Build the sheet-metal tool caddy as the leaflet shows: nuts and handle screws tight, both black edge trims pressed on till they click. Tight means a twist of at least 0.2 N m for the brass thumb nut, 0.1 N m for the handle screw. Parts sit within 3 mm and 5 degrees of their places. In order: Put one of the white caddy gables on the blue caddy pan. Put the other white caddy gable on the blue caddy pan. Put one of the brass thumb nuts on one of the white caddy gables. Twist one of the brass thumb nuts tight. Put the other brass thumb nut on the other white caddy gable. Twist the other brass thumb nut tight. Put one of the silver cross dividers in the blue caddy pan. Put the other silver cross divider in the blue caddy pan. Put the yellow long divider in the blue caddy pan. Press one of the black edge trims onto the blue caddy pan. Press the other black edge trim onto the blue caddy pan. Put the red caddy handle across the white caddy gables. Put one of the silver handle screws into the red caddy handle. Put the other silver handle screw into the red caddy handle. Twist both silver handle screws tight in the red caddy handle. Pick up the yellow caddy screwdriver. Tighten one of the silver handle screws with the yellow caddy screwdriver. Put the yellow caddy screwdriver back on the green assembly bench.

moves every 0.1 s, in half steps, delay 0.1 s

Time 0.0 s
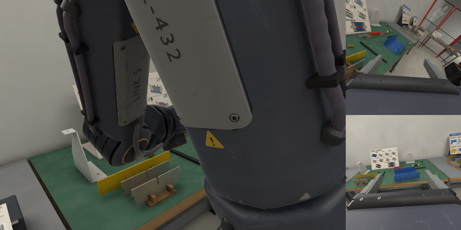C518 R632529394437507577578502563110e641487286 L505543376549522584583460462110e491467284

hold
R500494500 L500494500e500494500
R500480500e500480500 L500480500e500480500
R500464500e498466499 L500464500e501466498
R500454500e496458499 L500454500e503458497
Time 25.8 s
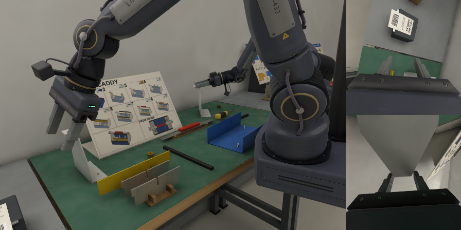C518 R522563574402520503497500400052e605487535 L430551372450587496430463561058e526459367

R523494498
R546488498501500498514
R556482500501500490500
R546482498499498479500
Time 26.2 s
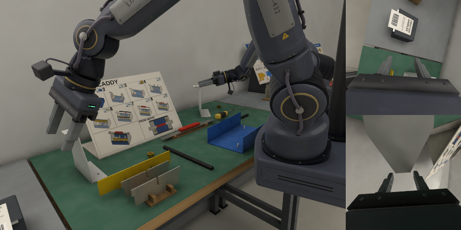C518 R530561574403524503497500400052e609483533 L430551372450587496430463561058e526459367

R524484496500498463500
R501486496499498448500
R490486499500500440500
R487486501500500440500
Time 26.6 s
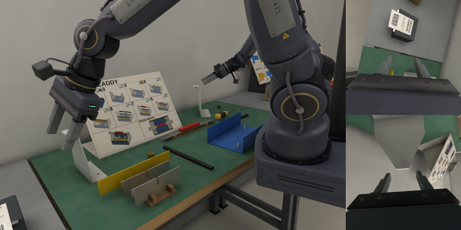C518 R532558574417556501499500400066e606472522 L430551372450587496430463561058e526459367

R485488500501500440500
R484494500501500440500e419492454
R484498500500502440500e404508458
R484502498500502440500
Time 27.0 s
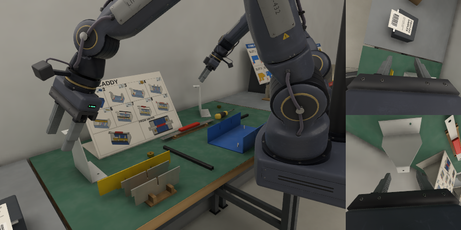C518 R528556574449586501498500400066e591469512 L430551372450587496430463561058e526459367

R484508498500500438500
R486514498500500440500
R488516497499500444500
R490516497499500448500
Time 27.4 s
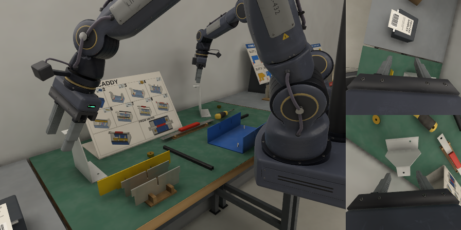C518 R525558574491600500498500400066e570480509 L430551372450587496430463561058e526459367

R494514498501500459500
R499512498500500471500
R501506498500500485500
hold
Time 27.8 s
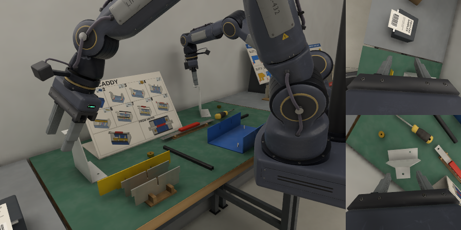C518 R523561574514599500498500400066e561492511 L430551372450587496430463561058e527459367

hold
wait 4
R504498501
hold
R504500501
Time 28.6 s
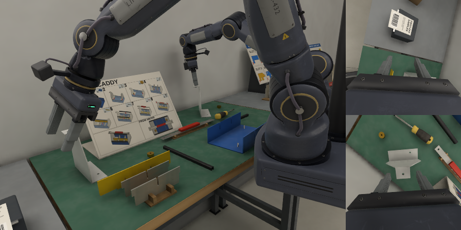C518 R523561574514599500498500400066e561492511 L430551372450587496430463561058e527459367

hold
hold
R502510499500500500492
R504522499500502500500
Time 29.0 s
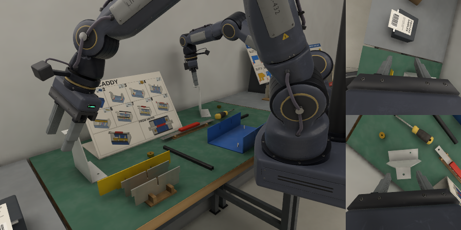C518 R524562574514599500498500400066e561492511 L430551372450587496430463561058e527459367

R504526499
R506522500
R504512499
hold
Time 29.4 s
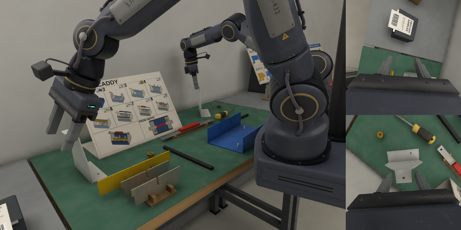C518 R524567574514599500497500400058e560493512 L430551372450587496430463561058e527459367

hold
R502498501500500500460
R502498501500500500460
R502500499500500500460
hold
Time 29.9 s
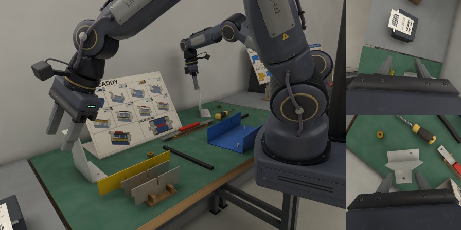C518 R524567574514599500497500400045e560493512 L430551372450587496430463561058e527459367

R502498499499500502460
R502498501499500502490
R502498501500500500490
R502498499500500500490
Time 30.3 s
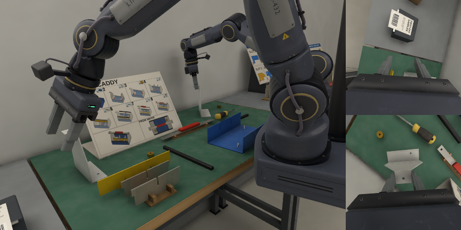C518 R524567574514599500497500400040e560493512 L430551372450587496430463561058e527459367

hold
hold
hold
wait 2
R502474501
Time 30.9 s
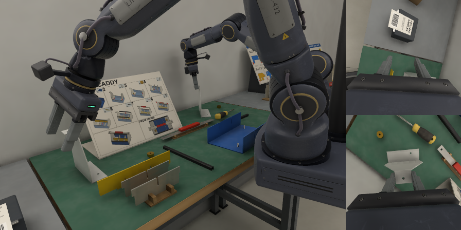C518 R524567574514599500497500400040e560493512 L430551372450587496430463561058e527459367

R504452499
R516442494502510501500
R528444487501522502500e513464481
R547454478503538505500
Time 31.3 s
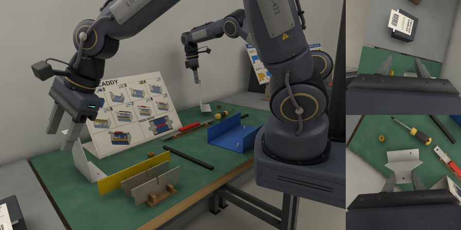C518 R527556573513599499489501401040e563487509 L430551372450587496430463561058e527459367

R562466469503552503500
R569472458503558503500
R569476450503560505500
R564480447501560504500e535446447
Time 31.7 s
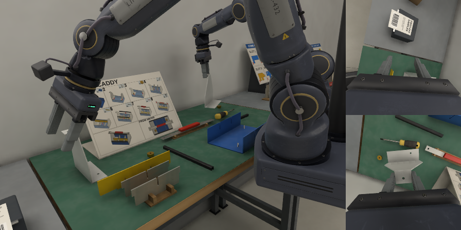C518 R541550564508600498449502414040e572472498 L430551372450587496430463561058e527459367

R563482444501560502500e533454447
R563482442501560502500e537456446
R561484442499560504500
R562484440497562503500
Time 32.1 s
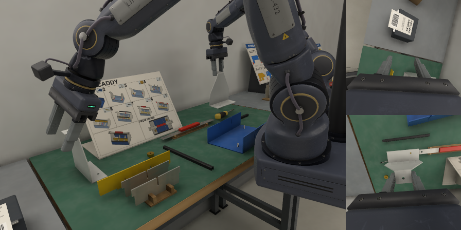C518 R554547552503600496416501446040e581461486 L430551372450587496430463561058e526459367

R560486439498560501500
R558488437498560501500e540472442
R558488437498560501500e535478439
R556488436496558501500e531484438
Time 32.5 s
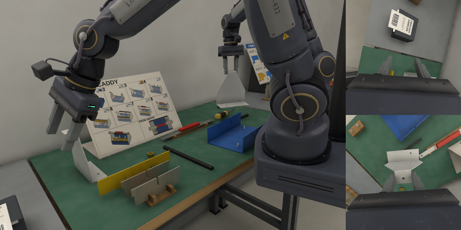C518 R566544538499600494401498490040e591455473 L430551372450587496430463561058e526459367

R557490434494558500500
R555490434494560500500
R554490436494560500500
R553492433494560498500
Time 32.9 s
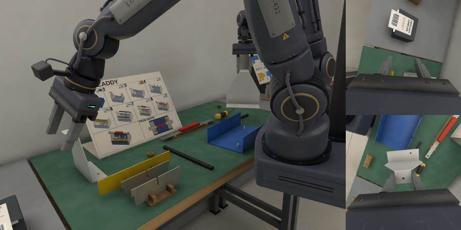C518 R578543523494599491407497535040e595453458 L430551372450587496430463561058e526459367

R551496435494556498500
R542500443494548500500
R531508454494538500500
R517522469496522499500
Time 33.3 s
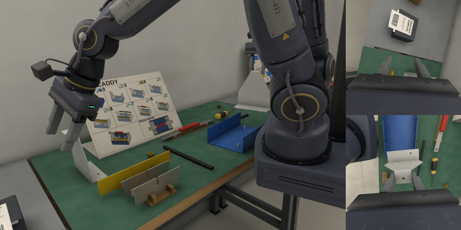C518 R586543511490599490426499567040e591457443 L430551372450587496430463561058e526459367

R505532481
R502522492
hold
R502498501500500500500
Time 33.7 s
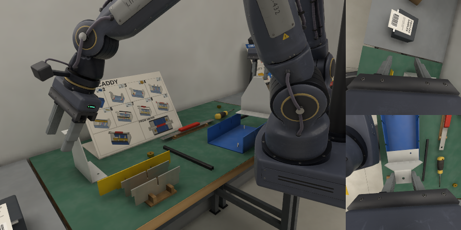C518 R586548508490599490428500569040e590458443 L430551372450587496430463561058e526459367

hold
hold
hold
R499504504496500499500
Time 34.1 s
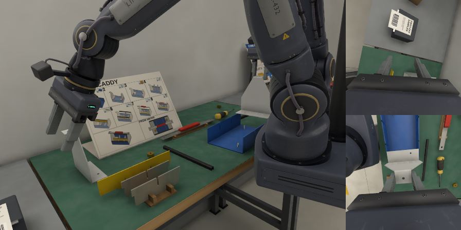C518 R586548508491599490428500569040e590458442 L430551372450587496430463561058e526459367

R496510507493500496500
R496510507495500497500
R499508504
R502506501
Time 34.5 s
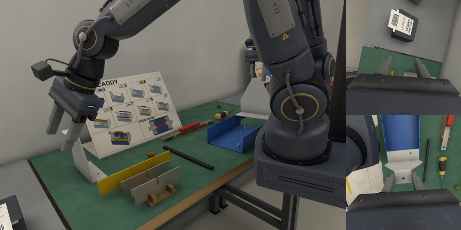C518 R585550509493599487428504569040e588458447 L430551372450587496430463561058e526459367

R502504501
R502506499501500502500
R505508497503500505500
R507512496505500505500
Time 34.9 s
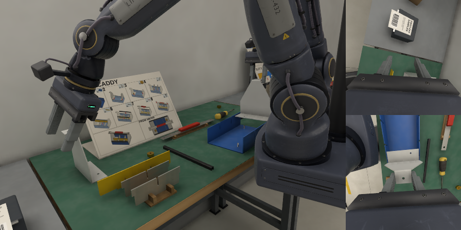C518 R585552509492599488428502569040e589457447 L430551372450587496430463561058e526459367

R507518496
R505526497501500502500
R504532499
R504530499
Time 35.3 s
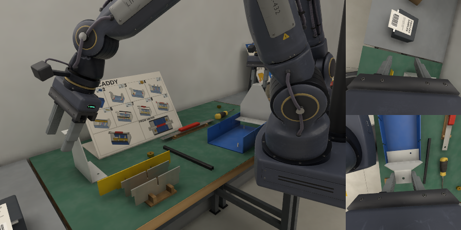C518 R586558508490599490428500569040e589457449 L430551372450587496430463561058e526460367

R504524499
R504516499
R502512501
hold
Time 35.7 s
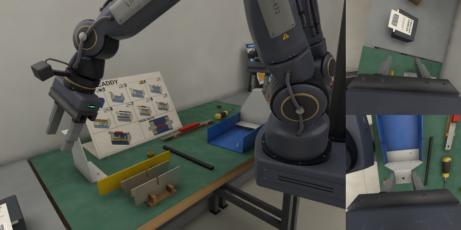C518 R586563508490599490428500569040e589456453 L430551372450587496430463561058e526459367

hold
hold
R504506499
R504512499
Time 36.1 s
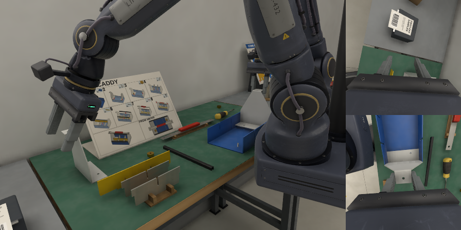C518 R586564508490599490428500569040e589456454 L430551372450587496430463561058e526459367

R502512501
R502510501500500500518
R502506501
hold
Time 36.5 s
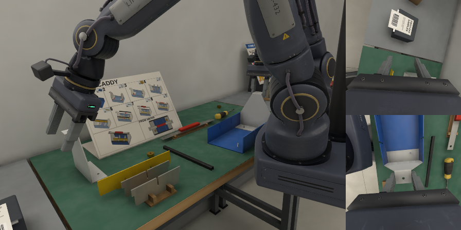C518 R586566508490599490428500569048e588456456 L430551372450587496430463561058e526459367

hold
hold
hold
R505472503 L495502519500502494508
R507446506500496500500 L487508542499504487500
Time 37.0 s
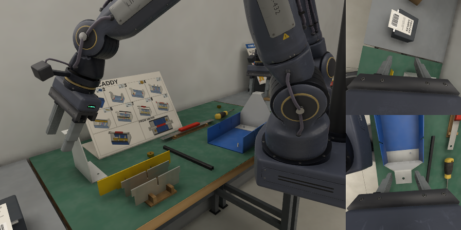C518 R586564508490599490428500569058e589456454 L430551374452588496430464561058e525460368

R501442511504484501500 L478512567499508481500
R495450517507468504500 L472512582498510477500
R488470522511452507500 L469510591497512472500
R484488523512442507500 L470510597498512470500
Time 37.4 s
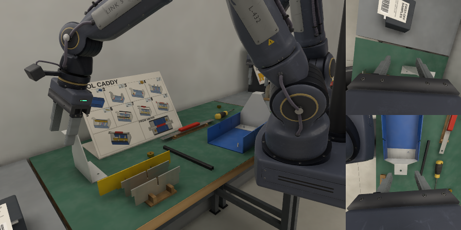C518 R585554512489599493414494551058e594455449 L424554391468595498429478567066e512467377

R479496523514438508500 L469510599500512471500
R479496523517436507500 L467512599501512471500
R480496521517438507500 L470516589501512473500
R480496521517438505500 L473518578502510478500
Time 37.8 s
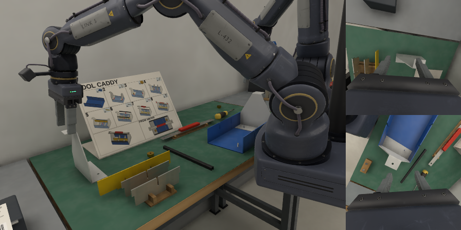C518 R580553517486599498401486504058e604452455 L417557412490599499432494573066e496483390

R479496523519438505500 L480516561503508482500
R479496523520438503500e543492534 L487512542501506488500
R480496521518438501500 L494504521
R480494521518438501500
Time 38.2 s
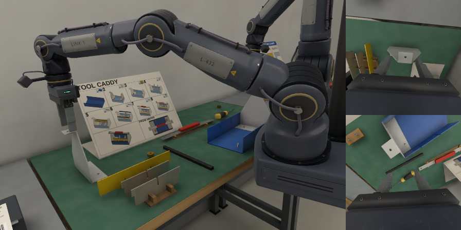C518 R575552522483598505411487456058e613450461 L413561422500600500435500576066e488499398

R480494521520438501500
R480496521521440499500 L502498499
R480496521521440497500
R479496523519440497500
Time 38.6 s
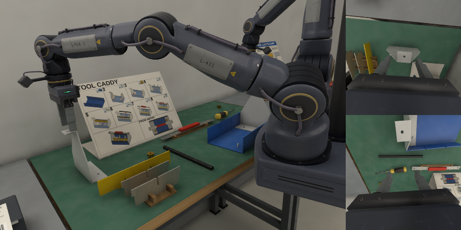C518 R570551527480597512441498419058e620449469 L413561422500600500435500576066e488499398

R479496523521438497500
R479496523522438496500
R480496521522440494500
R480494521524440494500e525508546
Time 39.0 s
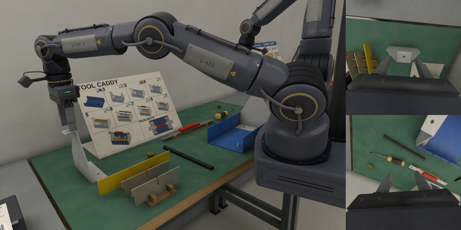C518 R565551533478596517484514402058e625450478 L413560422499600500435500576066e488498398

R480494521524440494500e525510546
R480496521525440492500e509508536
R480498521525440490500e489504518
R480496521525442490500
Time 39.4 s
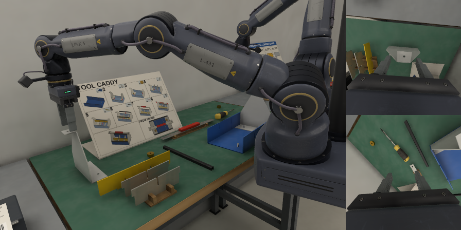C518 R560550538474594523530531410058e627452485 L413560422499600500435500576066e488498398

R480496521526442488500
R480498520526444488500
R478498521526442486500
R477498523526442486500
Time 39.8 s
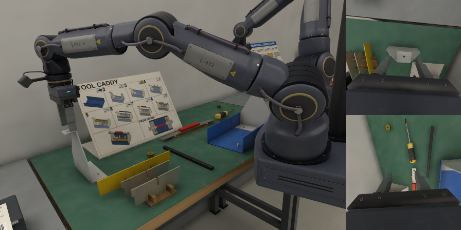C518 R554550543472591530568541439058e622452486 L413560422499600500435500576066e488498398

R480498521527442484500
R482500520527444484500
R480500520527446484500
R482500520525450484500
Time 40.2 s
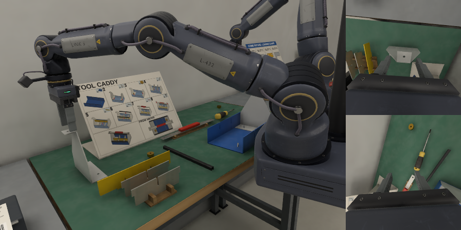C518 R550550548469588535591538483058e617452487 L413560422499600500435500576066e488498398

R486500515520462489500
R491500510515472492500
R497500505509486496500
hold
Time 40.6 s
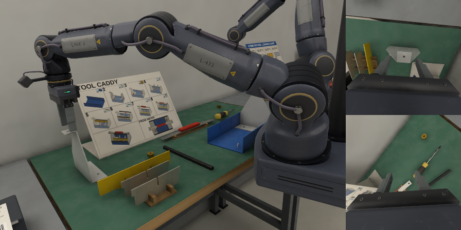C518 R547551551468587538594532507058e615452489 L413560422499600500435500576066e488498398

R502498499500500500500
hold
hold
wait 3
L503500497
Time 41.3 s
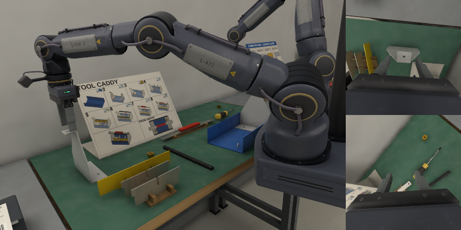C518 R547551551468587538594532507058e615452489 L413560422499600500435500576066e488498398

hold
hold
hold
L498510499501500498492
L494520498
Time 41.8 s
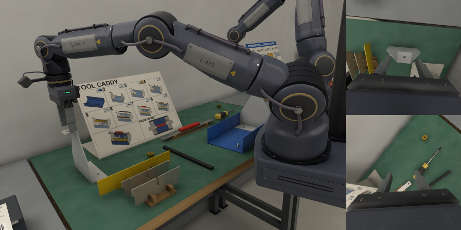C518 R547551551468587538594532507058e615452489 L413561422500600500435500576066e488500398

L497528497
L502524499
L504514499
hold
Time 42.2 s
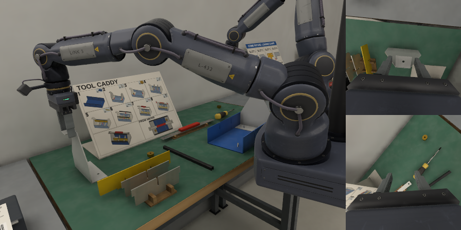C518 R547551550468587538594532507058e615452489 L412567422501600500435500576058e487502398

hold
L502498499500500500460
L502498499500500500460
L502498499500500500460
hold
L502498501502500501460
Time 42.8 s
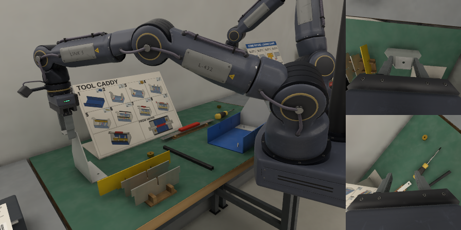C518 R547551551468587538594532507058e615452489 L412567422501600500435500576040e487502398

L504498501502500501490
L504498501500500500490
L502498501500500500490
hold
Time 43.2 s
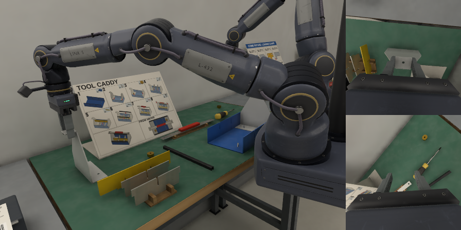C518 R547551550468587538594532507058e615452489 L412567422501600500435501576040e487502398

L502498499
hold
hold
hold
L502474499
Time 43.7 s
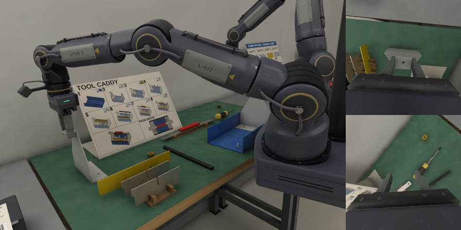C518 R547551551468587538594532507058e615452489 L412567422501600500435501576040e487502398

L506448500
L518430503
L533426507
L562430517500498500500
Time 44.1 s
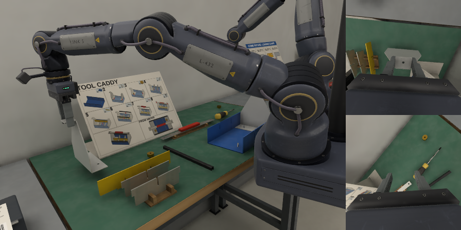C518 R547551550468587538594532507058e615452489 L415554422500600500435500576040e490495398

L586438525
L604450528500498500500
L611464528500496500500
L614474531
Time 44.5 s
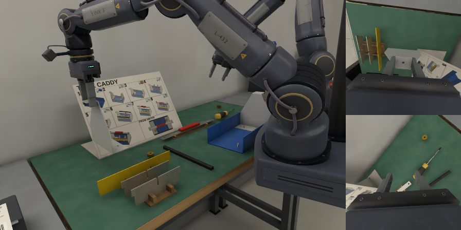C518 R547551551468587538594532507058e615452489 L436543428499600500434500575040e506473392

L614478531501498498500
L616482531501498498500
L618484532501498498500
L614486531501498498500
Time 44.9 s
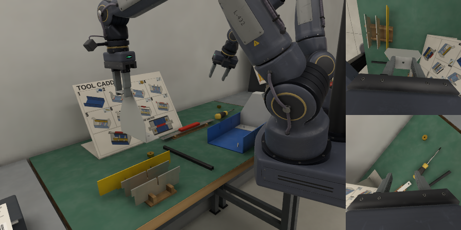C518 R547551551468587538594532507058e615453489 L461540435499600500432500574040e521461387

L618488532501496498500
L614492531
L617492534501498498500
L613494532501498498500
